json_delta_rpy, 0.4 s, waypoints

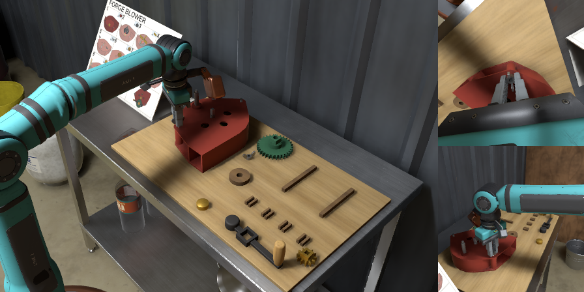R 574 183 104, 0 -1 -100, 15 99 -1, 16. Base. Camera 47 -880 959, 42 66 -63, 84 -54 0

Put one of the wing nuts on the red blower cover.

{"arm": {"position": {"x": -0.4, "y": -0.2, "z": -5.2}, "rotation": {"roll": 0.1, "pitch": 0.1, "yaw": -11.5}, "grip": 0.00}}
